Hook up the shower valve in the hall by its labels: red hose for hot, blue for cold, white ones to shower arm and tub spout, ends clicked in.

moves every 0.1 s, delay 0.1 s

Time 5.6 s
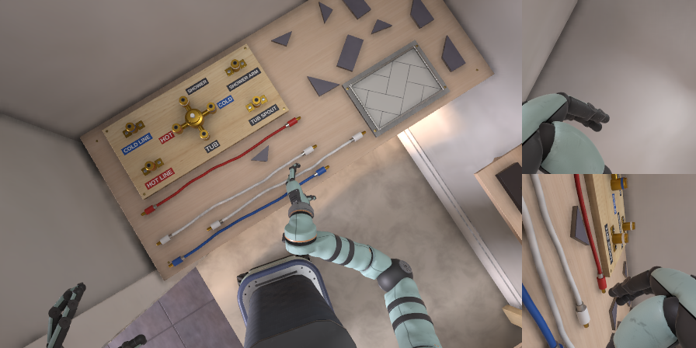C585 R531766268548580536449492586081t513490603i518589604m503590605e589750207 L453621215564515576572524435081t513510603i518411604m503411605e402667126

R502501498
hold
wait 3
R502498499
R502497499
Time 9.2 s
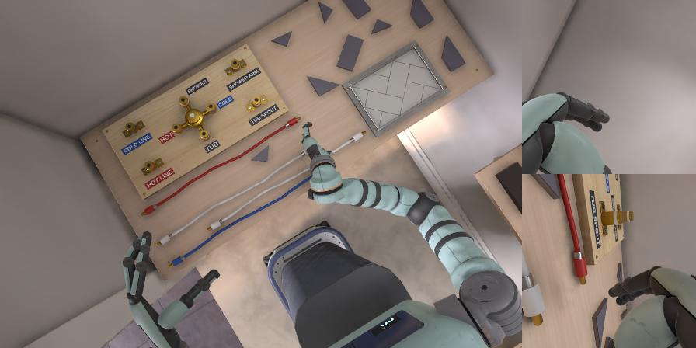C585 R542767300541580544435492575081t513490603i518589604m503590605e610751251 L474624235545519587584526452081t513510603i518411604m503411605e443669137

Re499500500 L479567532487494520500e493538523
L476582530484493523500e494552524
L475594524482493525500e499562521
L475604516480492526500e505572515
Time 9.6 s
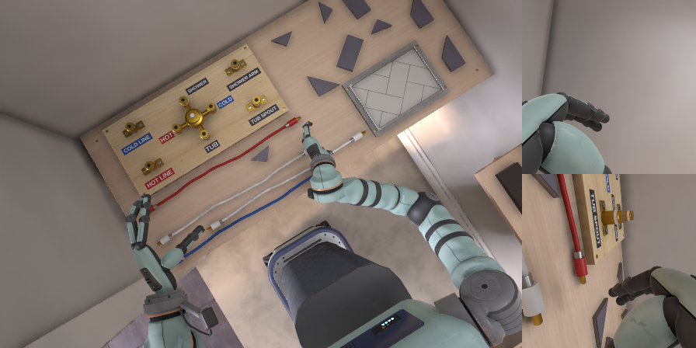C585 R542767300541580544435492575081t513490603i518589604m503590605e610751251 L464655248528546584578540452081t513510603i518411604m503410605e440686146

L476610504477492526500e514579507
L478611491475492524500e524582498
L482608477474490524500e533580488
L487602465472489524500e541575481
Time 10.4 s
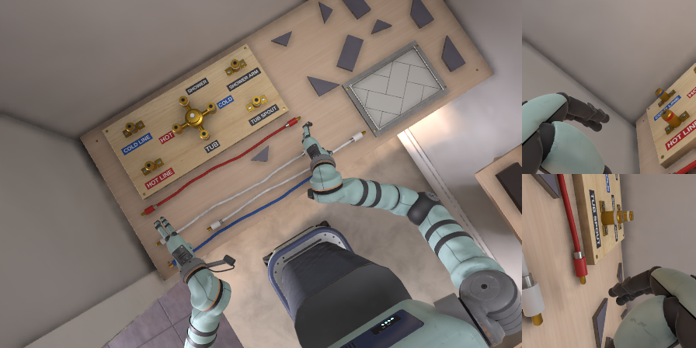C585 R542767300541580544435492575081t513490603i518589604m503590605e610751251 L445749228459589520560542432081t513510603i518411604m503410605e471752135

R501499500 L504529467483494507500e530519487
L503515481490496504500e518510494
L502505493
hold
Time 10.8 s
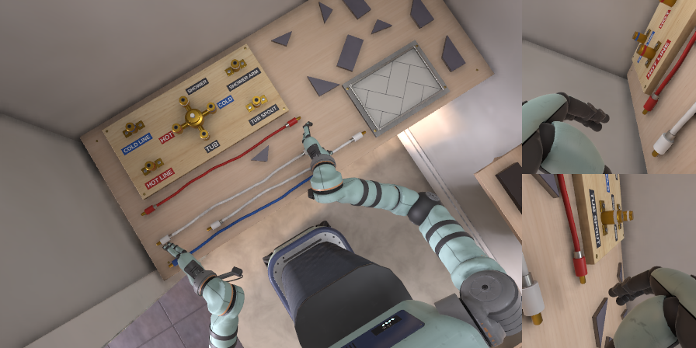C585 R542767300541580544435492575081t513490603i518589604m503590605e610751251 L446760215451587499561533428081t513510603i518411604m503410605e479757130

L501498500499500500500
hold
Rt500502501i500498501m500498500 Lt500498501i500502501m500502500
R500498498500501500500t500507501i500493501m500492500 L498499502499500500500t500493501i500507501m500508500
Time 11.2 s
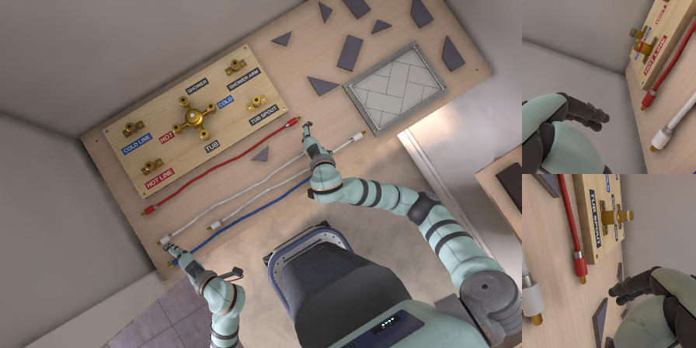C585 R542767300541580544435492575081t513490603i518589604m503590605e610751251 L446760215451587497561532428081t513510603i518411604m503410605e479758131

R498498497500502500500t500511501i500489501m500488500 L495500505496501500500t500489501i500511501m500512500
R495498495500503500500t500512500i500488500m500488500 L490502509492502501500t500488500i500512500m500512500
R493499492500504499500t500512500i500489500m500488500 L485506513489502502500t500488500i500511500m500512500
R492502491501505499500t500505500i500498500m500496500 L483510515488503502500t500495500i500502500m500504500
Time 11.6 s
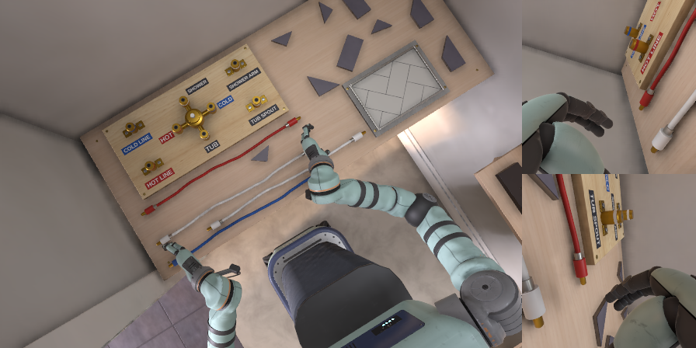C585 R541766299542580542437492577067t513500605i518578605m503579605e607752250 L443761217450586492560528425066t513500605i518422605m503421605e477757134

R492505491501505499500t500514500i500491500m500494500 L483513516487503502500t500486500i500509500m500506500
R493508490500505499500t500503500i500499500m500498500 L483515515488503502500t500497500i500501500m500502500
R493509491500505500500t500503500i500496500m500495500 L485516514489503502500t500497500i500504500m500505500
R495508493500503500500t500510499i500493500m500495500 L489513510492502501500t500490499i500507500m500505500e489492513
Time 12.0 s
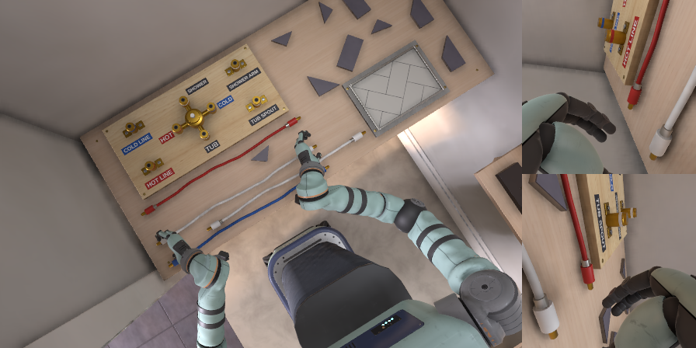C585 R537769295547579539443493582047t513511605i518570605m504572605e601753246 L435767224447582477556514419047t513489605i518430606m504428605e472754143

R498505496500502500500t502528494i500482497m500490498 L494508506495502500500t502473494i500518497m500510498
R500502498t500499500i500499500m500499500 L498503503t500501500i500501500m500501500
Ri500505500 Li500495500m500498500
L502498499500500501500
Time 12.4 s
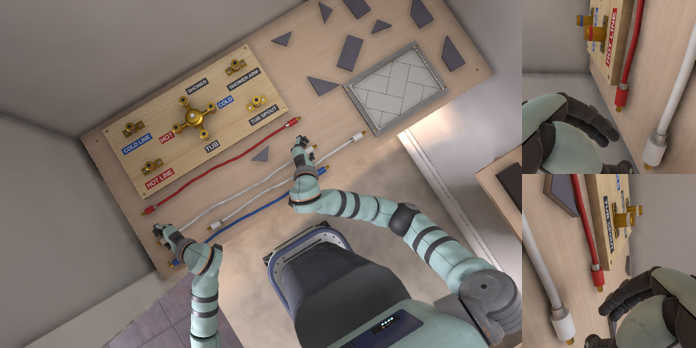C585 R535772293549579538446493584022t514527602i518559604m504564604e598754244 L431772227446579471554507416022t514474602i518441604m504436604e469751147

hold
hold
hold
Lt500501500
L501497500
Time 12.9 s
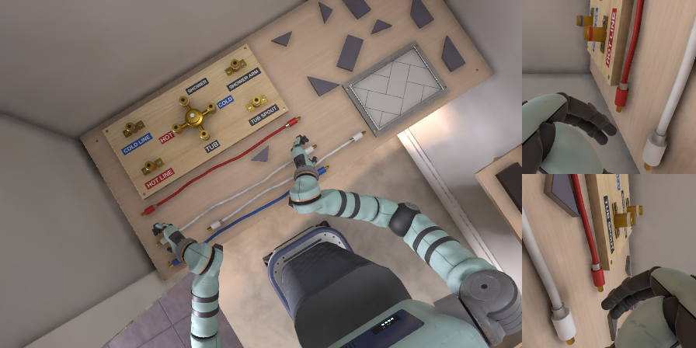C585 R535772293549579538446493584045t513511605i518568605m504568605e598754244 L431772227445579471554507416045t513489605i518432605m504431605e469751147

L502496500
hold
hold
hold
R500507500t500506500i500495500m500495500 L501508500t500495500i500505500m500505500
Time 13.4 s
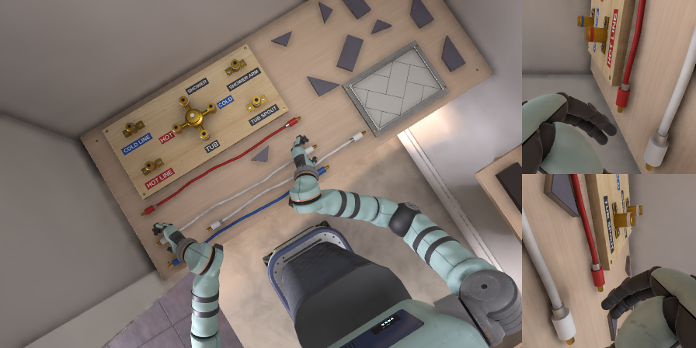C585 R535772293549579538446493584045t513511604i518568605m504568605e598754244 L432772227445579471554507416046t513490605i518432605m504431605e469752147

R499515501 L500517501
R499519501t500506500i500495500m500495500e502497504 L500520501t500495500i500505500
R500520500500500500500t500505500i500495500m500495500 L500520500500501499500t500496500i500505500m500505500
R501515500t500504500i500495500m500495500 L501515500t500496500i500505500m500505500
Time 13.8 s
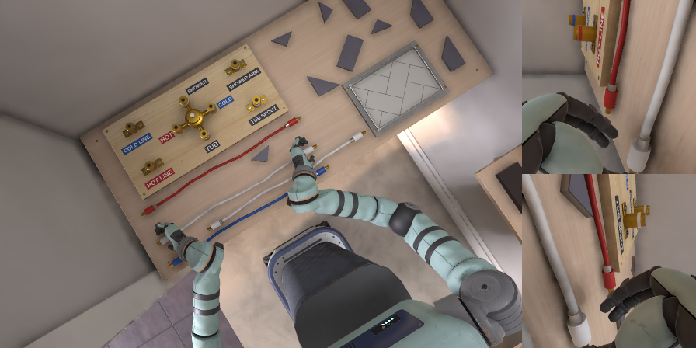C585 R535778294549579538446493584036t513516605i518564605m504564605e599754244 L431778227445578471554507416037t513486605i518436605m504436605e470752147

R501508499t500504500i500495500m500495500 L501508499500500500500t500496500i500505500
R501502499t500504500i500495500m500495500 L502503499t500496500i500505500m500505500
R501501499500500500500t500504500i500495500m500495500 Lt500496500i500505500m500504500
Rt500505500i500494500m500495500 Lt501495500i500506500m500504500
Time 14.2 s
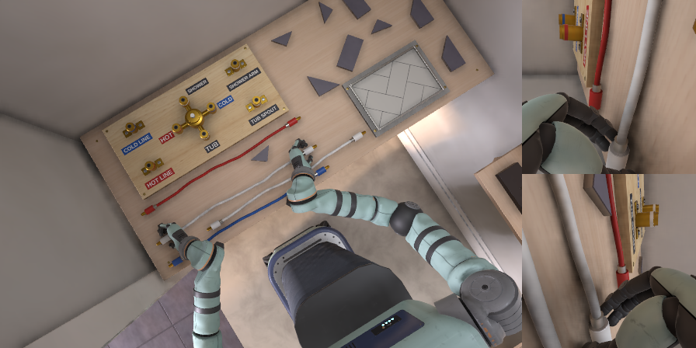C585 R535783294549579538446493584027t512519605i517560606m504558605e599754244 L431783227445579471554507416029t512482605i517440606m504441605e470752146

Rt500505500i500494500m500495500 Lt501495500i500507500m500505500
Rt500505500i501493500m500495500 Lt500495500i501507499
Rt500505500i501492499m500495500 Lt500495500i501509499m500505500
Rt500500499i501491499m500499500 Lt500495500i501509499m500505500
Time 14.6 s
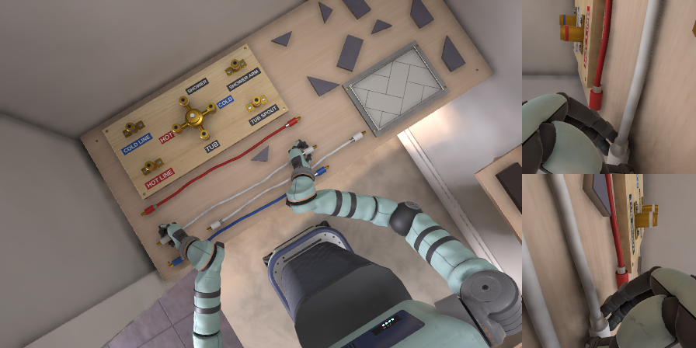C585 R534783294549578538446492584019t512524605i517558606m504553606e599754244 L431783228445579472554507416020t513477605i517442606m504446605e470752146

Ri501490499 Lt500500499m499500500
Rt500500499m500500499 Li500509499m500499500
R502501499499500500500i500490499 L501501499i500509499
R501498499498500502500t500499500i500488498 L503497501501500497500i500510499
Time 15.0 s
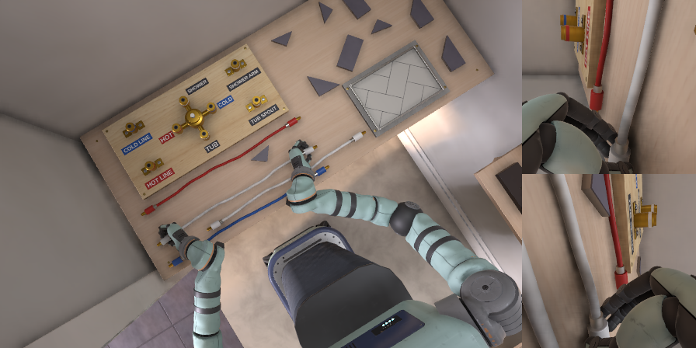C585 R534782294549578539446492584017t513524604i518554607m504552606e599754244 L431782228445579472554508416017t513476604i517446607m503447606e470752146

R499493500496500505500i500488498 L506492504503500495500t500498500i501506498m500502499
R497485501495501509500t501507498i500493497m500498499 L509485509505500491500t501490498i500506497m500504499
R495478502494501513500t502515497i499494497m500496499 L512479513508500488500t501487497i500505497
R493477504493501515500t502512498i499496498m500497499 L513477516509500487500t501490498m500502499
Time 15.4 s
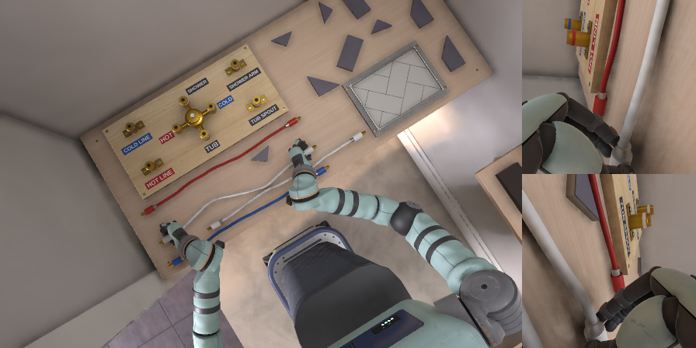C585 R533780294543584534447492585017t512520605i518547606m504552605e600754244 L433780230452584476554507416015t512478604i518450606m503448605e471752147

R492478505493501515500t503512498 L512477518509501487500e498497513
R491479507493501515500t503512497i500492497m500498499e499495508 L511478520509501486500t501490498i499508498m500502499
R490480508493501515500t503513496i500490496m500497499e499493510 L510479521510500486500t502488497i499509497m500503499
R489479509493501515500t503514496i499489496e500491512 L511479523510500486500t502487496i499510497
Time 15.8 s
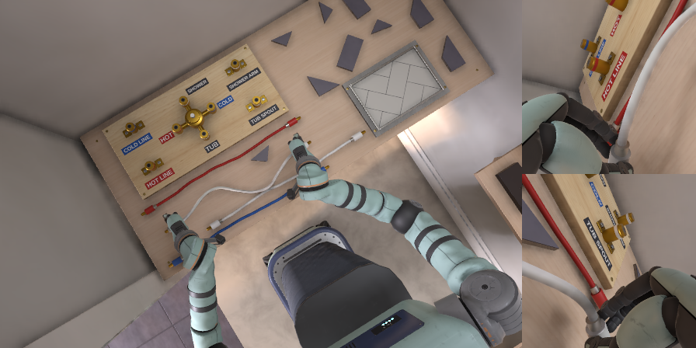C585 R529771296523594524451490586014t512524604i518550606m503551605e599753246 L439771238470595489555507417014t513476604i518449606m503449605e471752153

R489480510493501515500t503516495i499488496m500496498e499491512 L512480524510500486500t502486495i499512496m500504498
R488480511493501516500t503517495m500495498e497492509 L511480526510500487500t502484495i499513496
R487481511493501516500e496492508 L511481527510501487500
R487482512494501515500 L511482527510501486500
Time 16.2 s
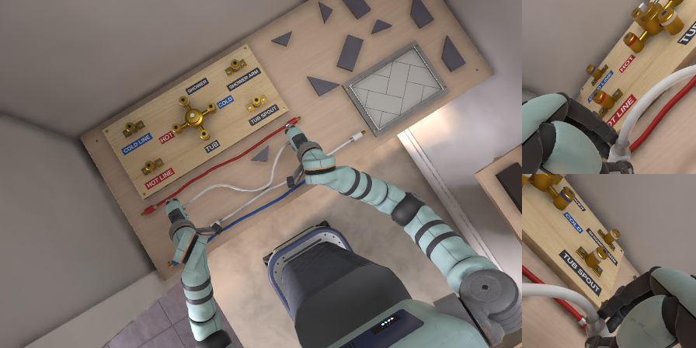C585 R522763300500599512455489588013t512524604i518550606m503550605e598749251 L444763250491600504557508418013t513475604i517449606m503450604e471750162

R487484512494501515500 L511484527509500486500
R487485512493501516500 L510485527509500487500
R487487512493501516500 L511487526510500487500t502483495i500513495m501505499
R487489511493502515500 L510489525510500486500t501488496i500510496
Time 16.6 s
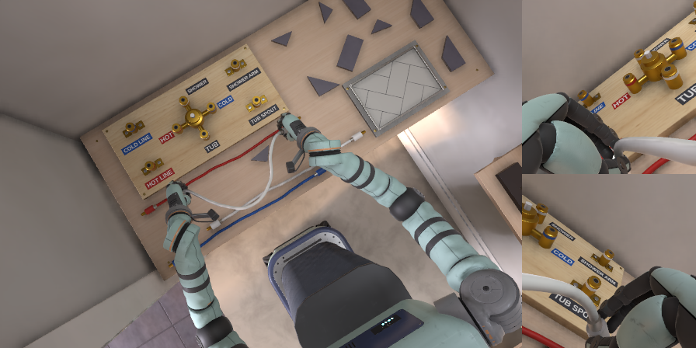C585 R514756306474597500459489591013t512525604i519550606m503550605e596745254 L449756265514597520558508419004t513470603i517454605m503452603e473746173

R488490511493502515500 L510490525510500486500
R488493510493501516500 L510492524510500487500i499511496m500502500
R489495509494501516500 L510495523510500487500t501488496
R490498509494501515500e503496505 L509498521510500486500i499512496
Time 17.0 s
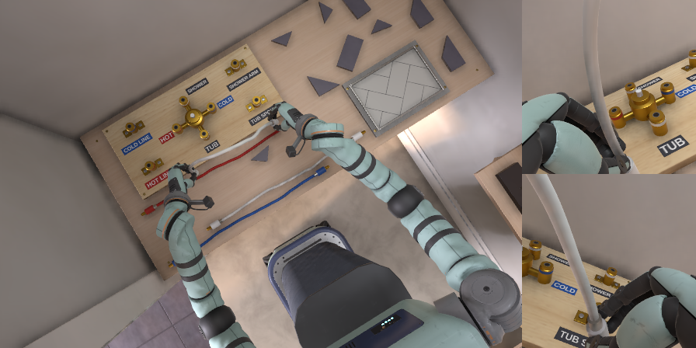C585 R508752311455589491463490592013t512525604i519550606m503550605e595744255 L453753276532589532559507420003t513470603i518454605m504454604e474744178

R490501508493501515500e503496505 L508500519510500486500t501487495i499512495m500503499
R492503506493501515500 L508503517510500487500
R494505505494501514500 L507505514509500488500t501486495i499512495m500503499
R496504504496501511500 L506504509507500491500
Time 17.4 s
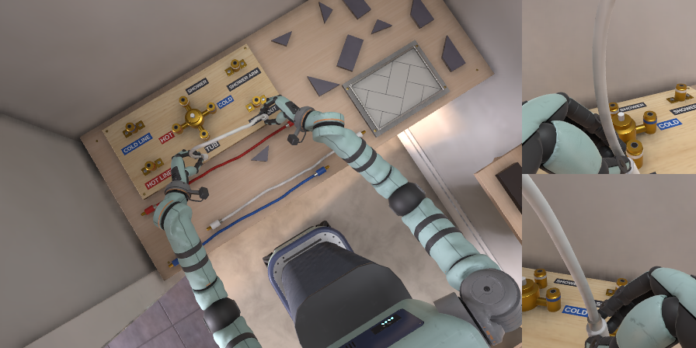C585 R503753314436575483466492594013t512525604i519550606m503550605e596743256 L457753285550575544561506421003t513470603i518454605m504455604e477744182

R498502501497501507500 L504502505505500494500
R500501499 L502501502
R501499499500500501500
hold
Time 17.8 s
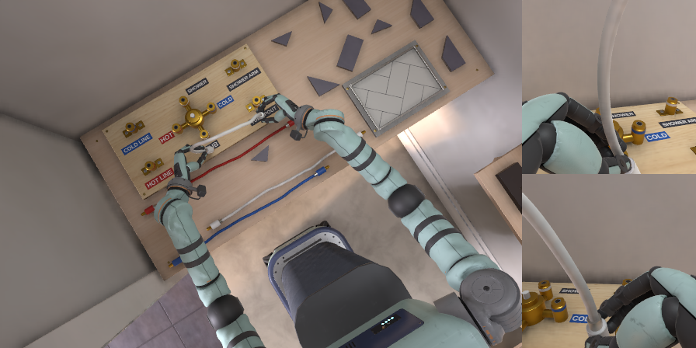C585 R501754315428566480468494595013t512525604i519550606m503550605e596744255 L459755289557566549561506421003t514470604i518454606m504455604e479744183

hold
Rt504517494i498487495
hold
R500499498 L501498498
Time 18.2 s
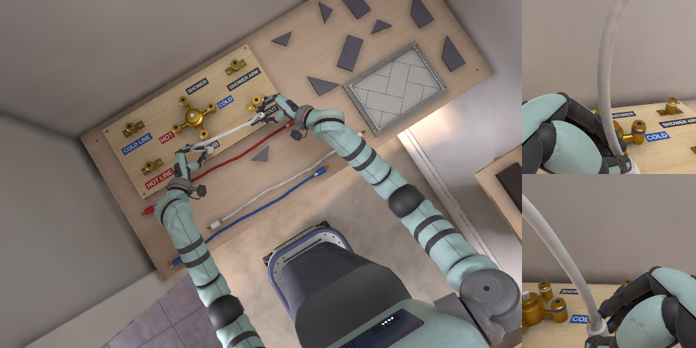C585 R501754316428566480468493595013t512525604i518550606m503550605e596744255 L459755289557566549561506421003t514470604i518454606m504455604e479744183

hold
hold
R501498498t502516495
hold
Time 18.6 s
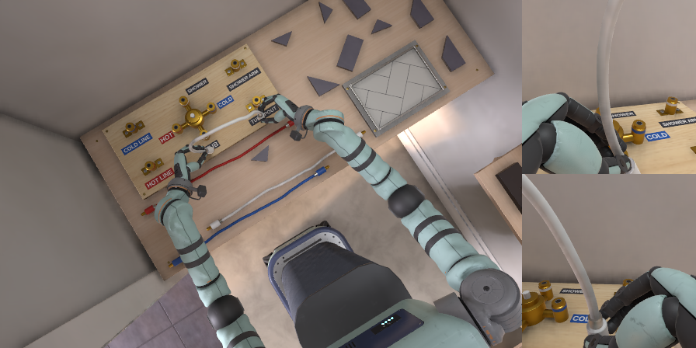C585 R501755315428566480468493595013t514525604i517550606m503550605e596744255 L459755289557566549561506421003t514470604i518454606m504456604e479744183

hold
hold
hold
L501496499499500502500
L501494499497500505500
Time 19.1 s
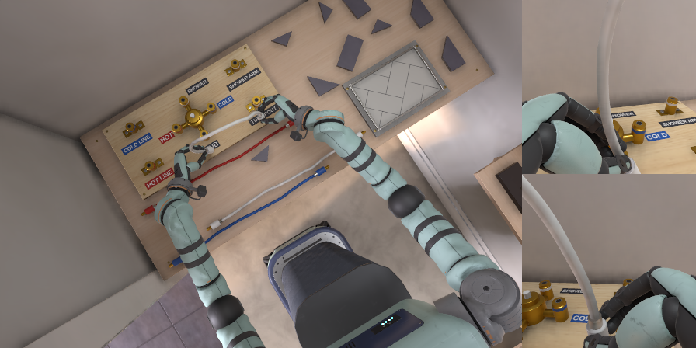C585 R501755315428566480468493595013t514525604i517550606m503549604e596744255 L459755289557566549561506421003t514470604i518454606m504456604e479744183

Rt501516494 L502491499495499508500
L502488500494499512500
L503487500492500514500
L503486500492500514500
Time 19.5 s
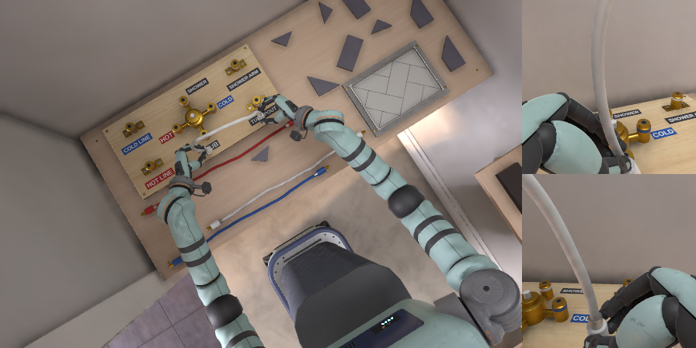C585 R501755315428566480468493595013t513525604i517550606m503549604e596744255 L459752289548576545561508421003t514470604i518454606m504456604e478743184

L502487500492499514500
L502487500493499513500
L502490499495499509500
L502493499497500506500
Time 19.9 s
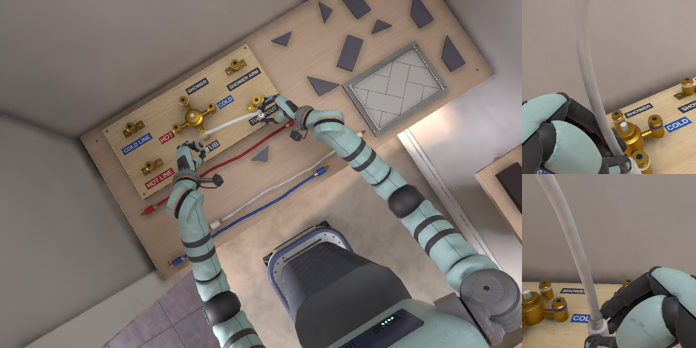C585 R501755315428566480468493595013t513525604i517550606m503550604e596744255 L459747289530589535560511421002t514470604i518454606m504456604e477739188

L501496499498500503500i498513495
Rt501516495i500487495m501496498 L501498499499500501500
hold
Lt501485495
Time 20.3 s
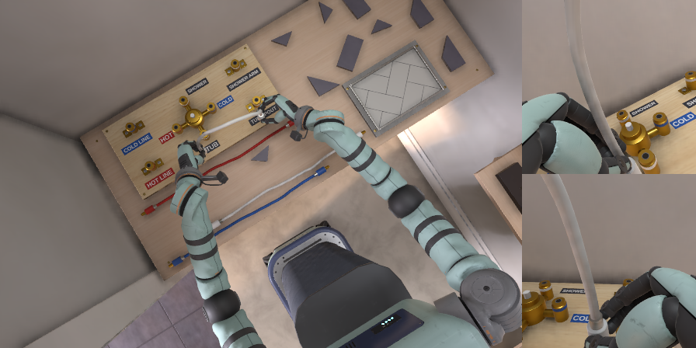C585 R501755315428566480468493595013t513525604i517550606m503550604e596744255 L459746289525592532559512420003t513471604i517455606m504456604e477738189

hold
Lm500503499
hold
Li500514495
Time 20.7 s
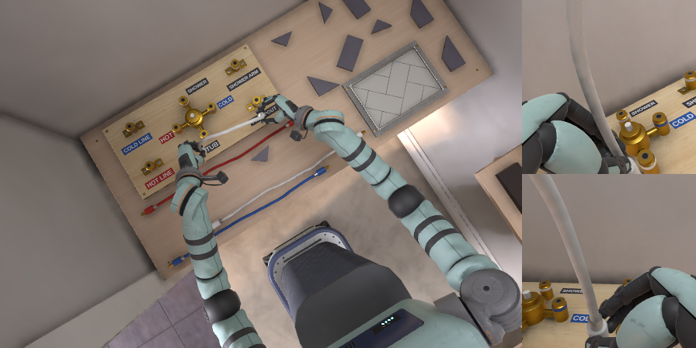C585 R501755315428566480468493595013t512524604i519549606m504550604e596744255 L459746289525592532559512420002t513470604i517454606m504458603e477738189

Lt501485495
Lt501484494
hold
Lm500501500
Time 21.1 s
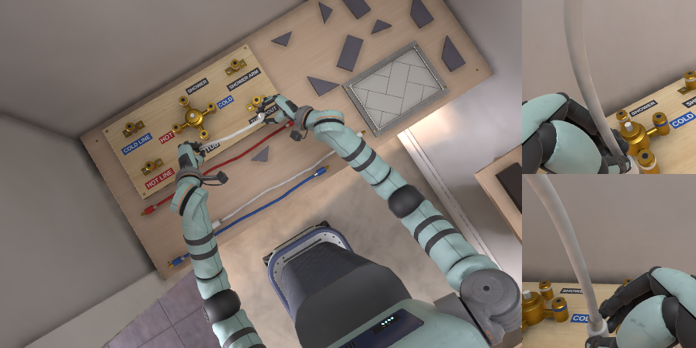C585 R501755315428566480468493595013t512524604i519549606m504550604e596744255 L459746289525592532559512420000t513469604i521457606m503458603e477738189

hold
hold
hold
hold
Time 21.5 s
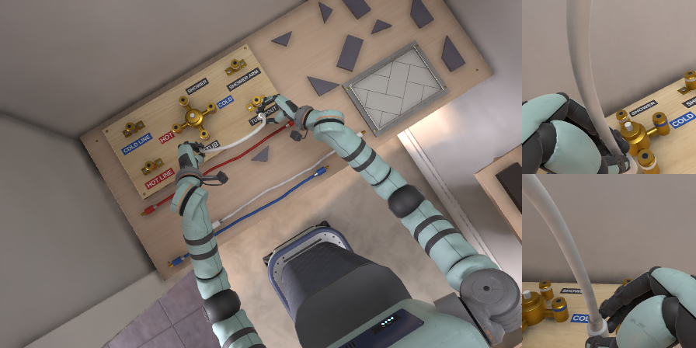C585 R501755315428566480468493595013t512524604i519549606m504550604e596744255 L459746289525592532559512420000t513469604i521457606m503459603e477738189

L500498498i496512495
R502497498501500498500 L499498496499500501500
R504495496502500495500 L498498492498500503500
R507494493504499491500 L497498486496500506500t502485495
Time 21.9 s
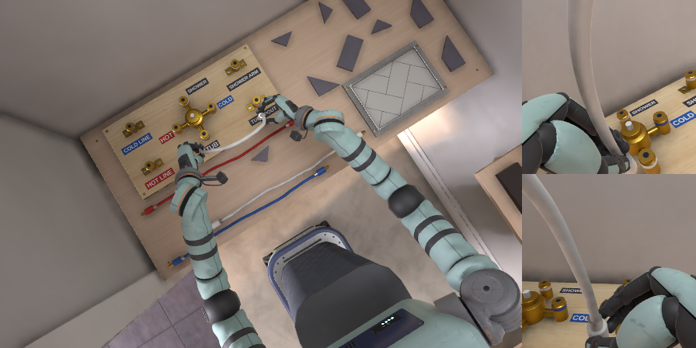C585 R501754315428567481468493594013t512524604i519549606m504550604e596744255 L459746288524592531559512420000t513469604i520457606m503459603e477738189

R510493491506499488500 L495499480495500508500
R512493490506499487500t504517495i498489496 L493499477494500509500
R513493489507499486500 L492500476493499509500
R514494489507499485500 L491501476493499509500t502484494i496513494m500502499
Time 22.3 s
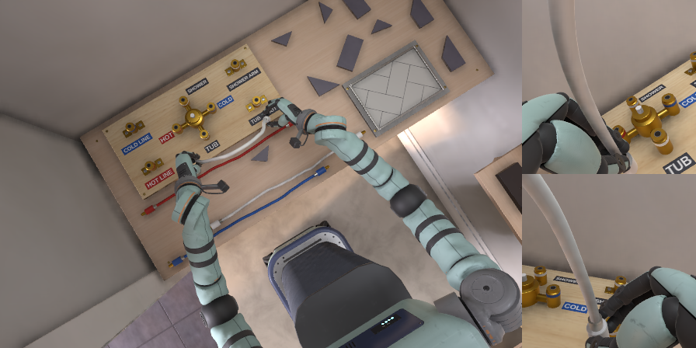C585 R505753312441579486466491593013t512524604i518549606m504550604e597744256 L456747280514596524558512419000t513469604i520457606m503458603e476740185

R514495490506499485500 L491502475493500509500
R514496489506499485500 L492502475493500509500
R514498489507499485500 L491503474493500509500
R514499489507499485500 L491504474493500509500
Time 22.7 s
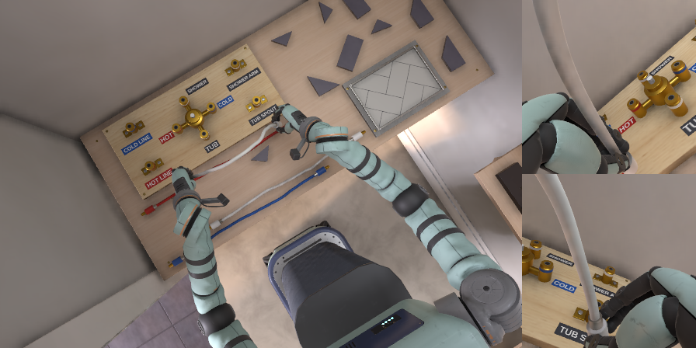C585 R512752308460592494462490592013t513525604i517550606m504550604e598744256 L452748269500599514557512419000t513468604i521456606m503460603e474743179

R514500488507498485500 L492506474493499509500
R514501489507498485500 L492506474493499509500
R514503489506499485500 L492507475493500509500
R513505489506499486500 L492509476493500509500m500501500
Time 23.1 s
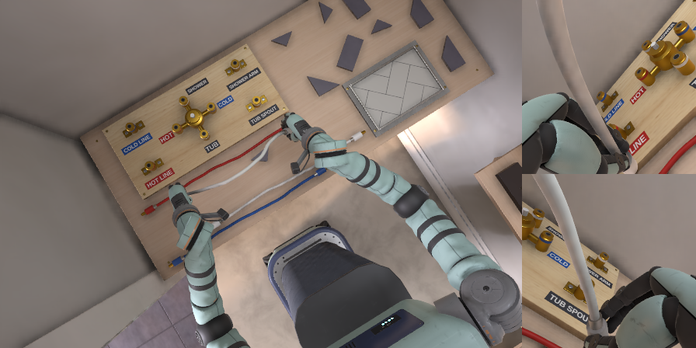C585 R519753304482598505458488590013t514525604i517550606m504549604e599745255 L447751257486599504556511418000t513468604i521456606m503460602e472746172

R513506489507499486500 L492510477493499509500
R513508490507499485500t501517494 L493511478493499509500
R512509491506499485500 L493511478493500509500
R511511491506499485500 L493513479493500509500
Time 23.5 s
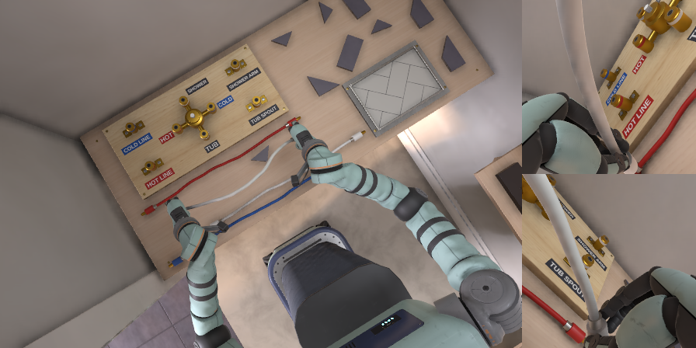C585 R525756300504599515454488588013t514525604i517550606m504549604e599747253 L443756247473596493555510417000t513468604i521456606m503460603e471749164

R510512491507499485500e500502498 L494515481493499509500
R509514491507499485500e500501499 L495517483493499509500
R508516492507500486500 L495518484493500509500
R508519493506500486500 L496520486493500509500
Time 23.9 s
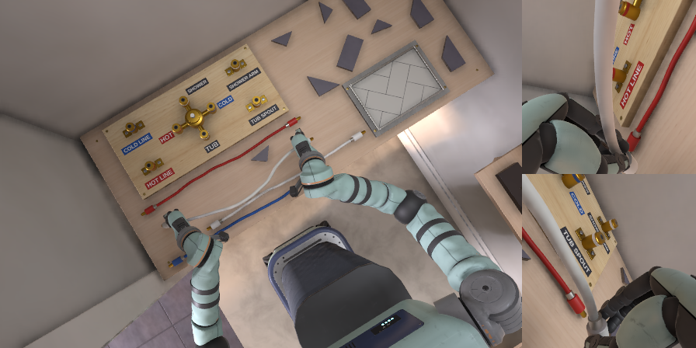C585 R530762296526593526450490586013t513525604i517550606m504550604e600749252 L440763238460590483554509417000t513468604i521456606m503460603e470751157

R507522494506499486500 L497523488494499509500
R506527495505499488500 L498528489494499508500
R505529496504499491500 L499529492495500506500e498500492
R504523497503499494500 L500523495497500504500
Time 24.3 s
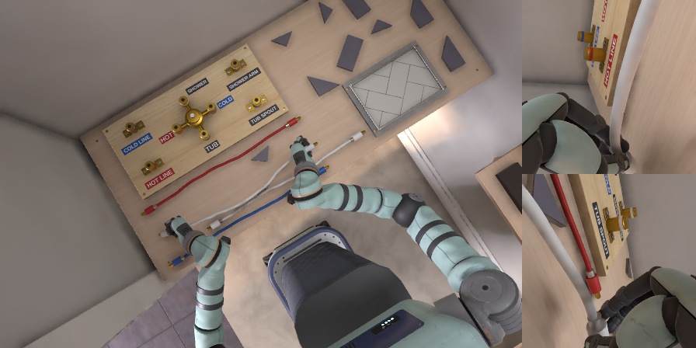C585 R534772294544583535448492585013t513525604i517550606m504550604e600750250 L437774232449582474554507416000t513468604i521456606m503460603e470752151

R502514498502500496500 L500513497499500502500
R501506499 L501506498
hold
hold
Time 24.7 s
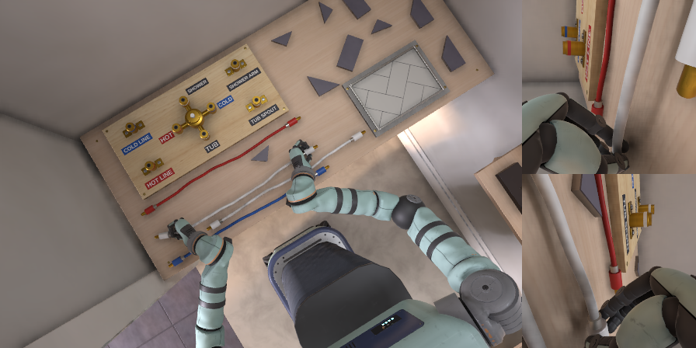C585 R535780294549578538447493584013t513525604i517550606m504550604e599751249 L437782231445579472554507416000t513468604i521456606m503462601e470752149

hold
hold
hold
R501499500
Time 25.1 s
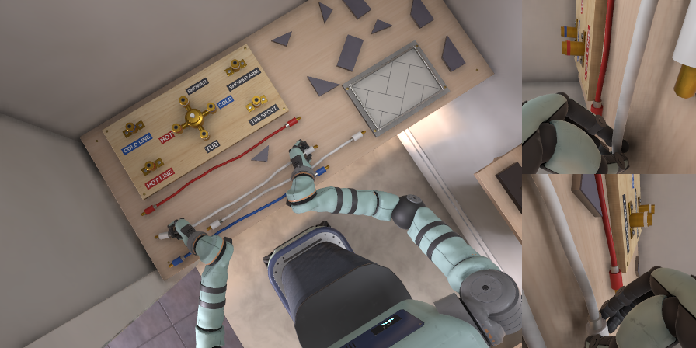C585 R535780294549579537447493584013t513525604i517550606m504550604e599751249 L437782231445579472554507416000t513468604i521456606m503462601e470752149

hold
R501498500
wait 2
Rt500516495 Li496513495m500498502
Lt501494497i497505498m500492503
Lt500510500i499490500m499480504
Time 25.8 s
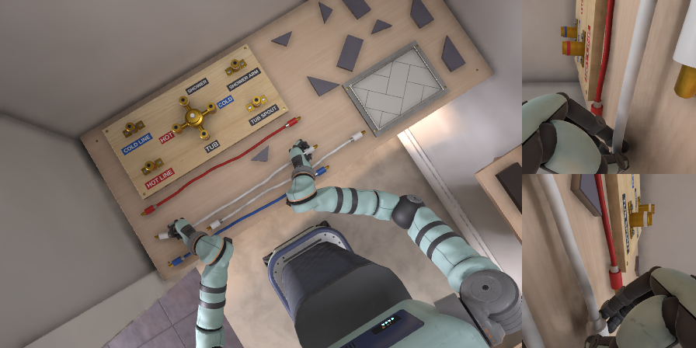C585 R535780294549579537447493584013t512525604i517550606m504550604e599751249 L437782231445579472554507416000t512469604i520456606m503462602e470752150

Lt500520500i499476500m500473503
Lt501522500i499476498
Rt501517494i500489496 Lt500516501i497482496m500477502
Lt500507500i496490495m501480501
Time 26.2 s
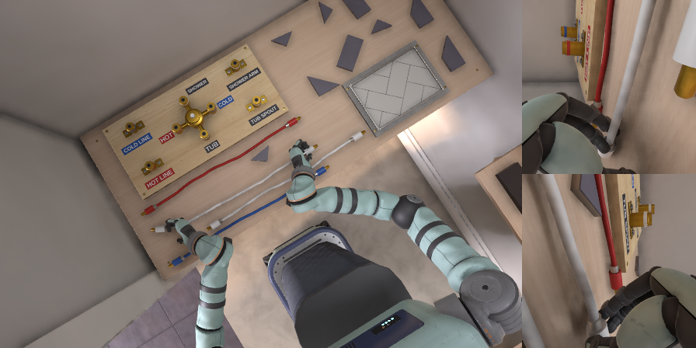C585 R535780294549579537447493584013t512525604i517550606m504550604e599751249 L437782231445579472554507416037t513486604i520432606m503440603e470752149

Lm502482501
Li497501498m502486501
Li497507500m503489502
Li497511501m503492502
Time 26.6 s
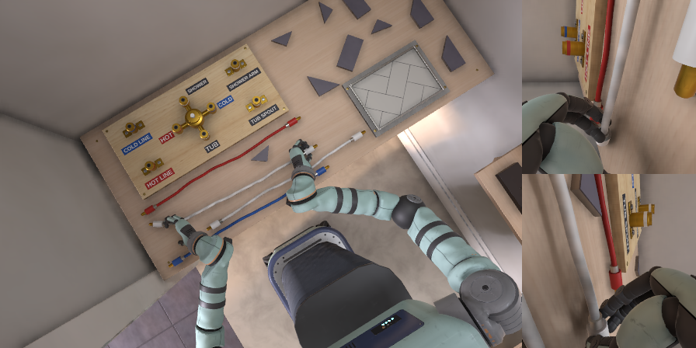C585 R535780294549579537447493584013t512525604i518550606m504550604e599751249 L437782231445579472554507416054t513490604i518419603m503428603e470752149

L500498500i497513501
L500497500i497515501m503493502
L500496499i497516500m503493502
L500494499i497518500m502493502
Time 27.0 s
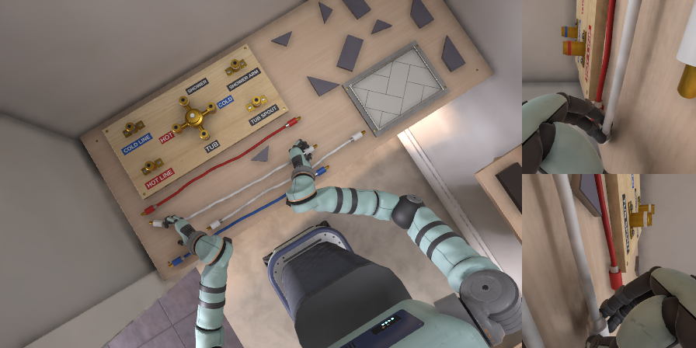C585 R534780294549579537447493584013t512525604i518550606m504550604e599751249 L437781231445579472554507416051t512490604i518422604m503430604e470752150

L497490499500501500500i497518500m502492502
L493486499500503500500i497518500
L488485498500508500500i497518499
L485487497500511501500i497518499m502487502
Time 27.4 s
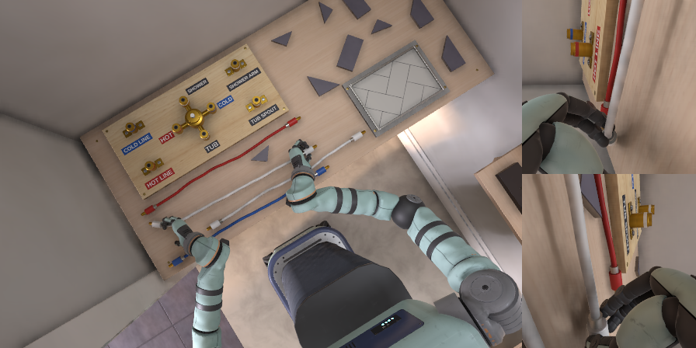C585 R534780294549579537447493584013t513526604i518551606m504550604e599751249 L435777231444579474550507414046t513490604i518428605m504435605e469751149

L486492497499510501500m502485502
Rt500515495i498487496m500495498 L489495497500507500500i497518499m502484502
L493496497500503500500m501483501
Li496519498m501482501
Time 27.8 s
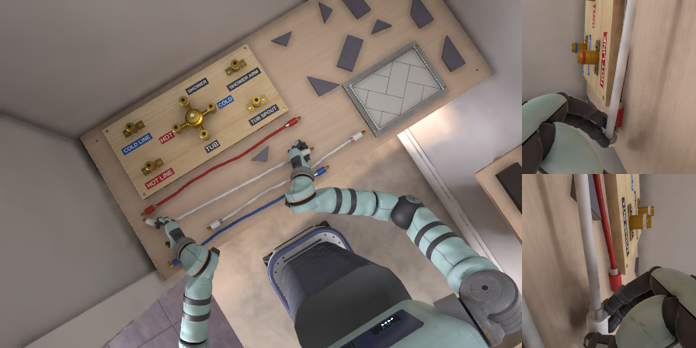C585 R534780293549579537446493584012t515526603i518552607m504550604e599751249 L430775231441579482537507407045t513490604i519428605m504436606e462745144

Li496520498m501482501
Rt497515495i499486495 L498498498500499501500m501481500
Li496521497m501480500
Li496522497m500479500
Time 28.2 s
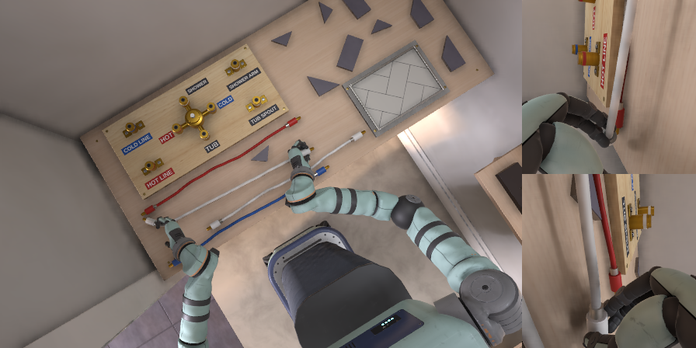C585 R534780293549579537446493584012t515526603i518551607m504550604e599751249 L430774231441579482537507407045t513490604i519428605m504435606e462745143

Lm500478500
Li496523497
Lm500477499
Li497524496m500476499
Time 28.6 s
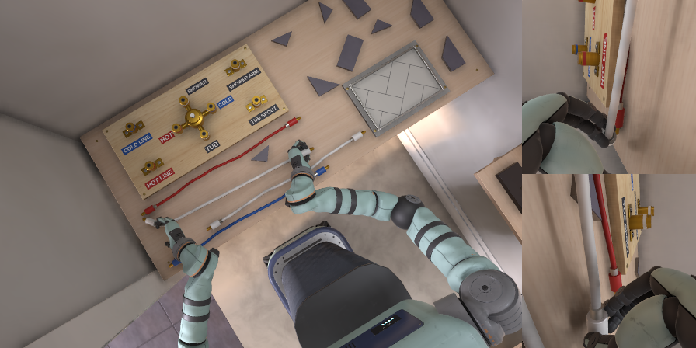C585 R534780293549579537446493584012t515526603i518551607m504550604e599751249 L430774231441579482536507407045t513490604i518428605m503435605e462745143

Rt496515495 L498499497m501475499
R504500502 L501500495i497524496
R503501501 L506502494i499503500m500502500
R502501499 L512503492i502485503m500516501
